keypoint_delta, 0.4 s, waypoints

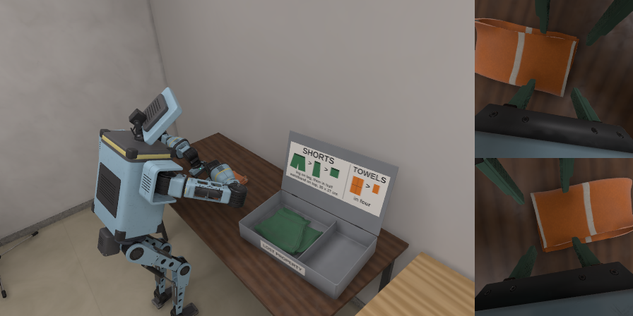R -236 1187 1572, -6 94 33, 72 -19 67, 70. L -306 1191 1650, 33 94 -9, -72 19 -67, 70. Base. Camera 1267, -5 53 85, 100 9 0

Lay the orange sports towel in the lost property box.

R488549504500500504502500502 L495550504498500499501501497 B500500500
